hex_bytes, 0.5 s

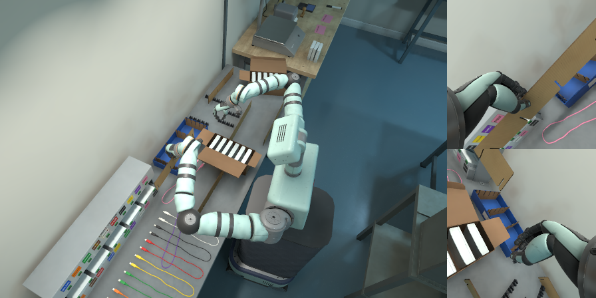R 20 1127 1004, 0 100 0, -99 0 14, 13, tips 13 26 105, 20 52 105, 6 52 106. L -193 1086 725, -6 100 5, 87 8 -48, 0, tips 13 -33 104, 20 -45 106, 6 -44 105. Base. Camera 1348, 3 81 58, 100 -3 0

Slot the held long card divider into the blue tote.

7FB800801800800800D46800800800800800800800800800BF56C682E8357FD834FF1800800800800800800800800800800800800
